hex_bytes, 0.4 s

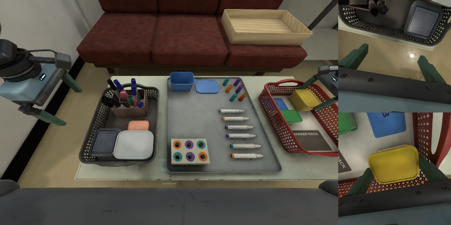R 632 404 314, 1 100 -1, -2 1 100, 99. L -302 282 191, 0 100 0, 1 0 -100, 110. Base. Head 0 60. Camera 466, 0 87 50, 100 0 0

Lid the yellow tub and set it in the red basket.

8008008007FA7FC800000800800800800800800000800800800800800
